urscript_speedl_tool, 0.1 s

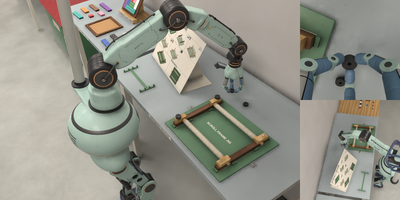R 320 992 1155, 1 100 -1, 91 0 42, 21, tips 0 -19 146, 15 9 146, -17 9 146. Base. Camera 1047, -6 66 75, 100 10 0

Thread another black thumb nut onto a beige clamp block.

speedl(in_tool([-0.163, -0.153, -0.075, 0.03, 0.01, -0.58]), a=5)
rq_move(243)
set_thumb([0.000, 0.000, 0.000])
set_index([0.000, 0.000, 0.000])
set_middle([0.000, 0.000, 0.000])
set_base([0.000, 0.000, 0.00])
